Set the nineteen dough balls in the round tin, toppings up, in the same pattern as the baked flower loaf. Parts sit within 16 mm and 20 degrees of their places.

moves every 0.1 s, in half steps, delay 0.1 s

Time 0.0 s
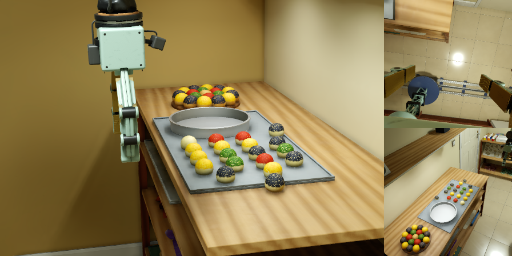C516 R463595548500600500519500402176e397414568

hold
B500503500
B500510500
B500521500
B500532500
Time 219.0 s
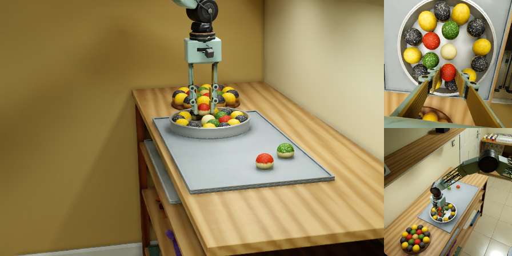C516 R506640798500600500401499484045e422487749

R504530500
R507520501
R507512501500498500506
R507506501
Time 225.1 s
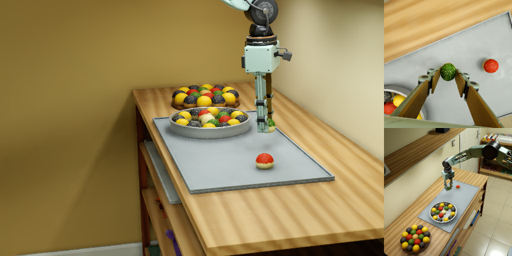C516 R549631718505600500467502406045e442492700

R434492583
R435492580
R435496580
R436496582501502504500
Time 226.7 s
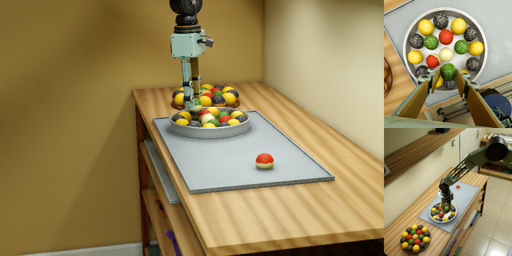C516 R496631785504600499464501407045e416467743

hold
hold
R500522500503500501500
R499544498
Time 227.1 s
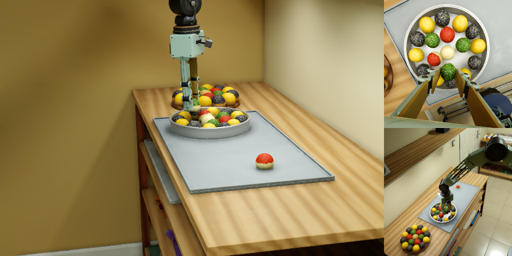C516 R495631785504600500464501407045e416468743

R502552499
R500542500
R500534500
R501528502
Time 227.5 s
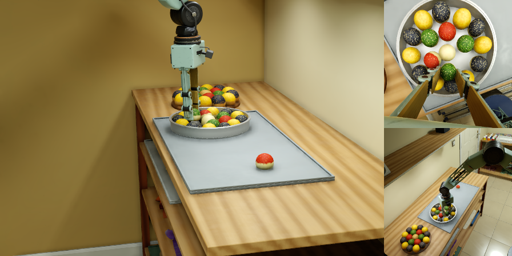C516 R495641785503600501464501407045e419474744

R502520506
R503514507500500500506
hold
hold
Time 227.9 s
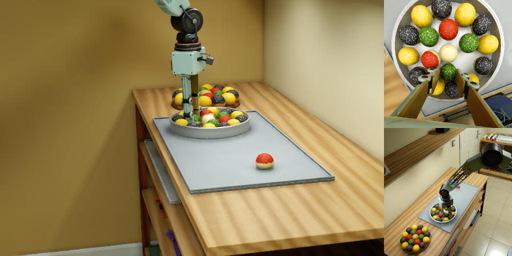C516 R496646786503600501464501407046e420478745

hold
hold
hold
R500484500
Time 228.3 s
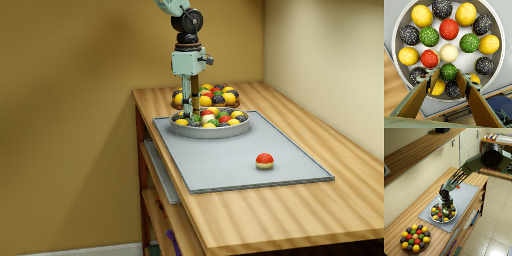C516 R496646787503600501464502407051e420478745

R499464498
R504444490500498500500
R512442476500492500512
R526458446498484501500
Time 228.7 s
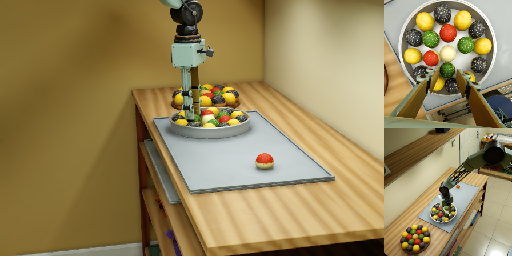C516 R496637785504600501466502406051e418473744

R534476419499478503500
R544490405499474503500
R544492405500474500500
R542492407500474500500
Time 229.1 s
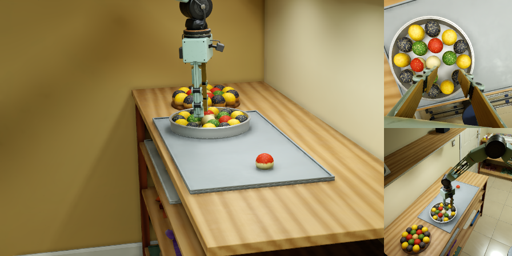C516 R504632767503600501483501402063e421468733

R544494405498474501500
R544496405498474501500
R542496406498474501500
R542498406497474499500
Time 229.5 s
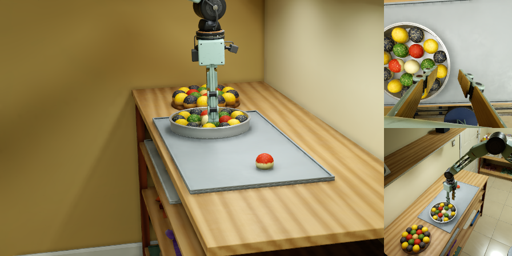C516 R514631747502600502503502400063e427469719

R542500406497474499500
R542500406497476499500
R544500405497476499500
R542500406497474499500
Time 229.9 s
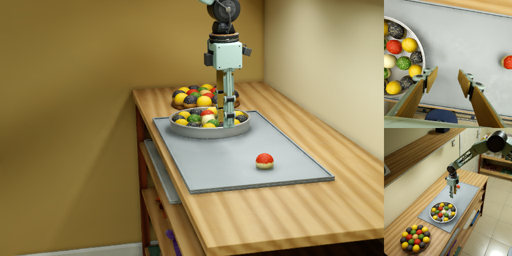C516 R523630726501600502523501403063e432471706

R542502406497474499500
R544502405497474499500
R544504405498474501500
R542506406497474499500
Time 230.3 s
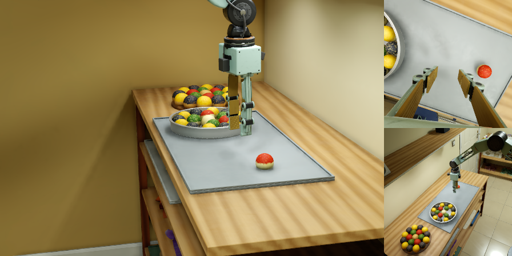C516 R532631705500600501542501409063e437476693

R542506407497476499500
R539506411497476499500
R540510417497478499500
R529512434499482496500
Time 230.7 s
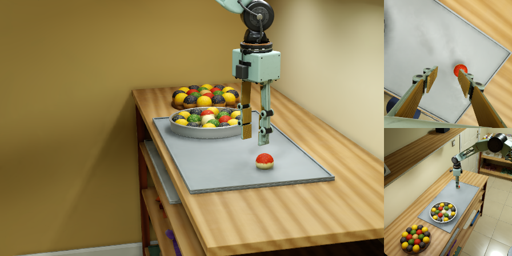C516 R542632685499600501559501419063e442484681

R520512453499488496500
R511506478
R504502494497498499500
hold
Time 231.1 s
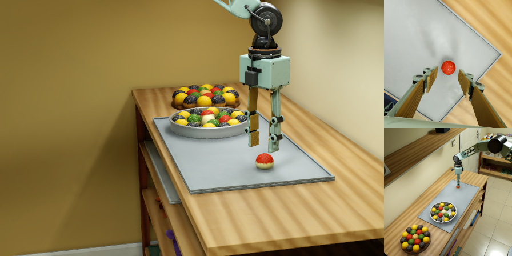C516 R545634676499600501565501424063e444490675

hold
R500526500
R500550500
R500558500
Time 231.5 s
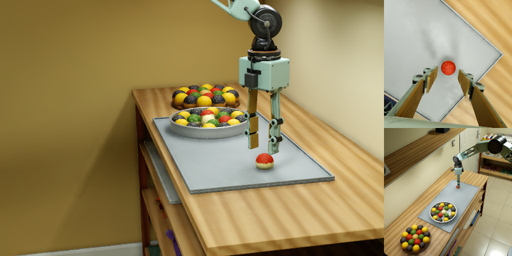C516 R545637676500600500566500424063e444491675

R498544501
R498528501
R501518502499500498482
R500508500
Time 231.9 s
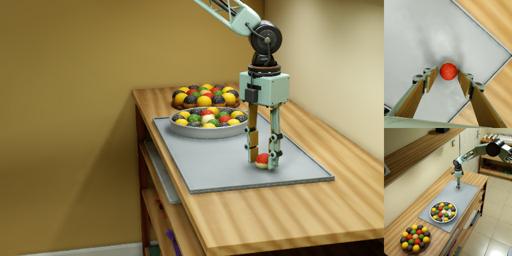C516 R545646676499600500565500424063e446497675

hold
hold
hold
hold
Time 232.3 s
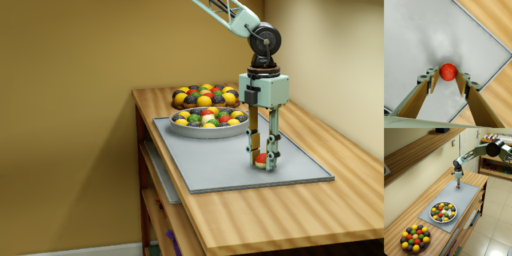C516 R545647676500600500566500424048e447498675

hold
R500500500500500500497
hold
R500500500500500500496
R500500500500500500490
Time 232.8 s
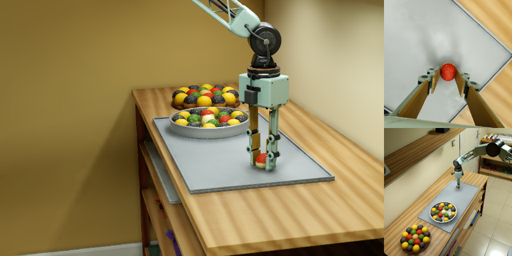C516 R545647676500600500566500424045e447498675

hold
R500500500500500500505
R500498500500500500505
hold
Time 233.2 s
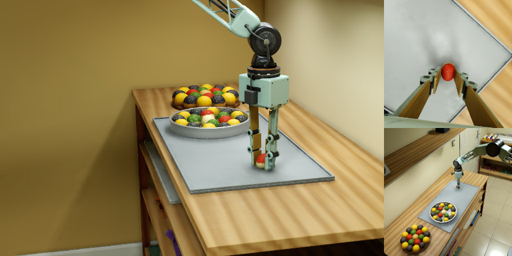C516 R545647676500600500566500424039e447498675

R500500500
hold
R500500500500500500497
R500500500500500500496
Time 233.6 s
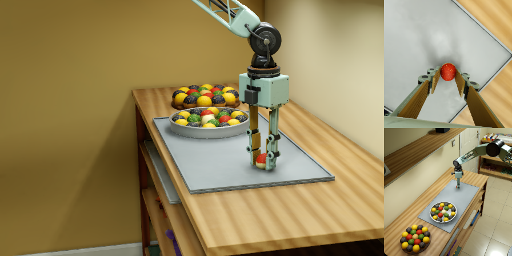C516 R545647676500600500566500424045e447498675

hold
hold
hold
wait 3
R500484500
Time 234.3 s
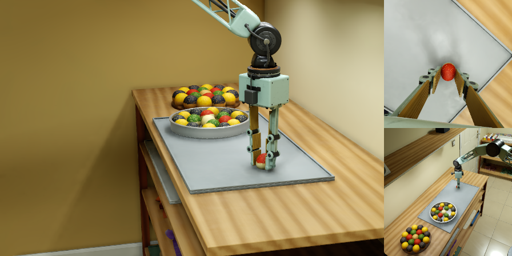C516 R545647676500600500566500424042e447498675

R500464500
R498440505
R493432516
R477448546
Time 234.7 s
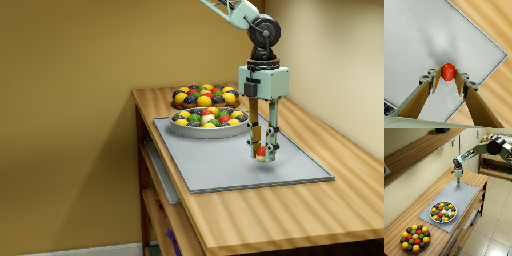C516 R545640677500600500566500424042e445492675

R463470575
R458484593
R456486593
R457488591501502502500
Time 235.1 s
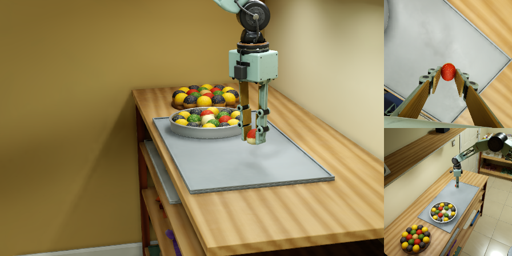C516 R538632691501600500565499424042e440481684

R457492591
R457494591
R458494593
R458496593
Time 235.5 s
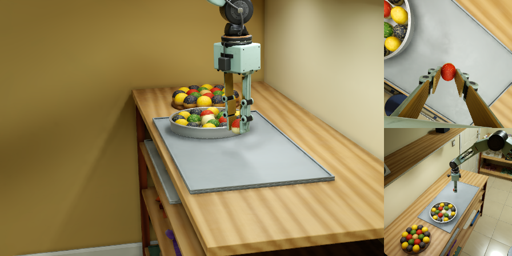C516 R529630711501600499565499424042e435474697

R455494592
R457496591
R455498592
R457498591
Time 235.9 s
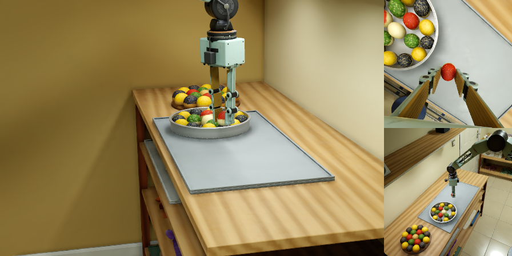C516 R519629731501600499565499424042e430469709

R457498591
R458502593
R455504592
R458506588
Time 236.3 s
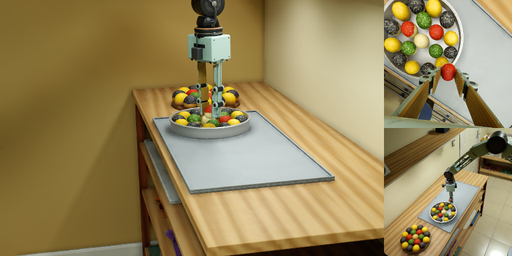C516 R509629752501600499565499424042e425467722

R461508580
R470510564
R479510545
R489506522503502501500
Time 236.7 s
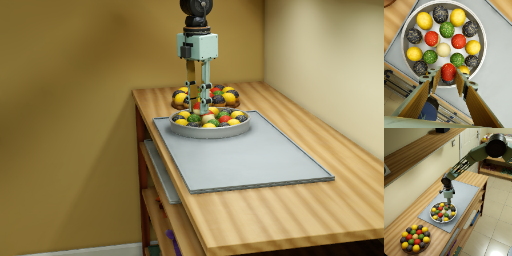C516 R501630769501600499565499424042e421467733

hold
hold
R502498499
R500504500
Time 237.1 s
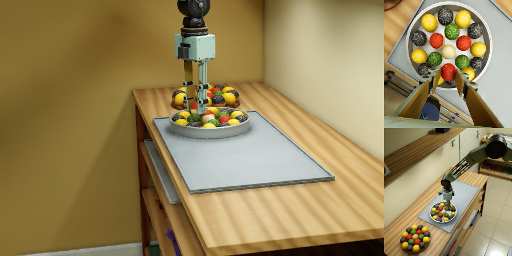C516 R499631772500600500564500423042e420468735

R500522500
R500542500
R501548502
R498542501
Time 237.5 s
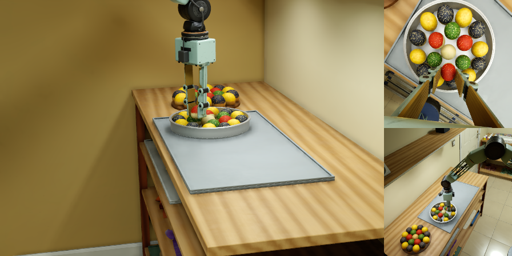C516 R500636772500600500564500423042e422471735

R498534501
R500530500
R497524499
R497516499500500500509
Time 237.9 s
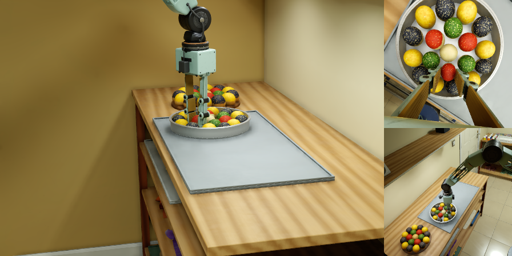C516 R500644772500600500564500423042e424476736

hold
hold
hold
hold
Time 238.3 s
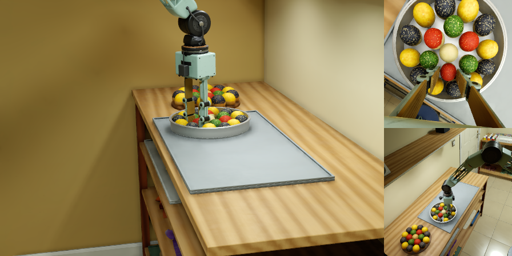C516 R499646772500600500564500423051e424477736

hold
R500482500
R499464498
R495444498
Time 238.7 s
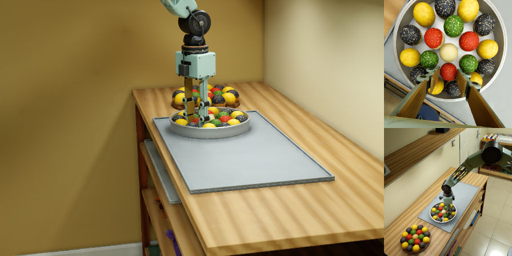C516 R499645772500600500564500423051e424476736

R485436495500500500540
R460436486500500500540
R433444478499500503540
R419450475499500503540
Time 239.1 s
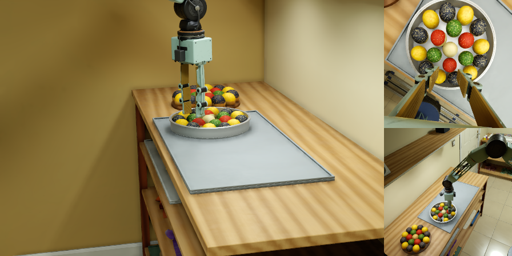C516 R495632770501600500564500423063e418464734

R416454474499500503540
R415454472499500503540
R417456471500500504540
R420456472498500505540
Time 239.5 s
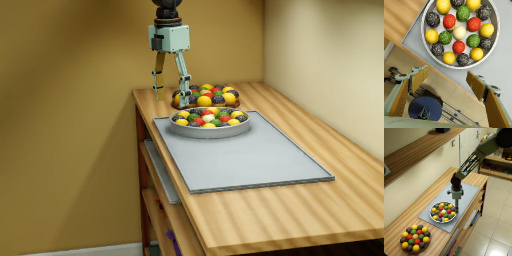C516 R477621765502600501564499423120e407447730

R427458475498500505540
R443466482498500505527
R460476486
R480488493
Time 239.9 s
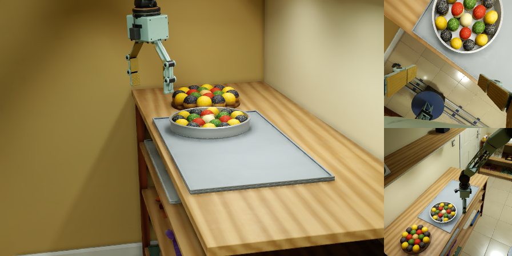C516 R462612759502600501564500423176e396434726

R493498499
hold
hold
R512506513500504500460
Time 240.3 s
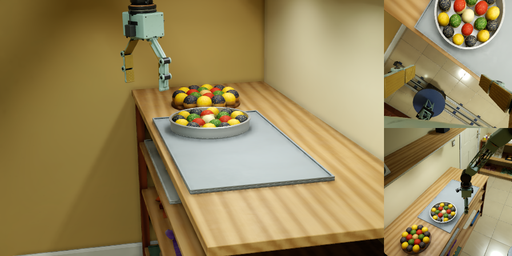C516 R459611758500600500564500423176e395432726

R525516524500508500500
R539526538498514501500
R550530549500520500500
R561532561502522499500
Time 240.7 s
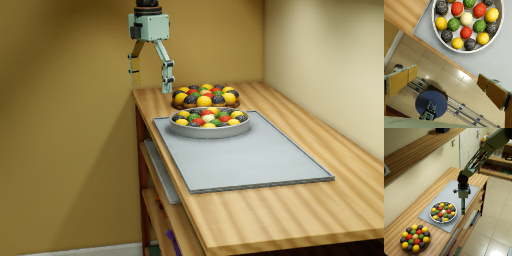C516 R464614763500600500559500419160e398437729

R567534566502524499500
R569534569501526497500
R569534569500526496500
R569532569502524495500
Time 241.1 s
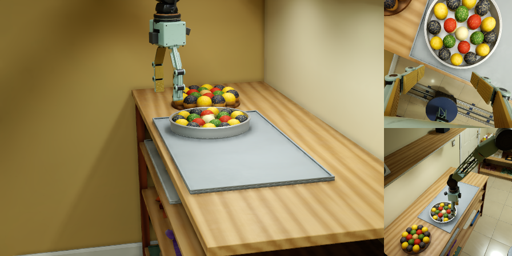C516 R478621777498600499543500410135e407452738

R571534568503524497500
R571534568503526497500
R570534571502526495500
R566534568504524494500
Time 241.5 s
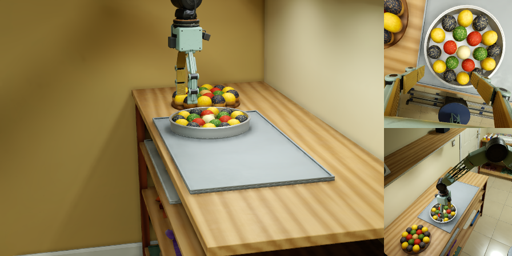C516 R491627790498600499527499404135e415470746

R561532561504522494500
R551528546504518494500
R535522533502512495500
R518510519
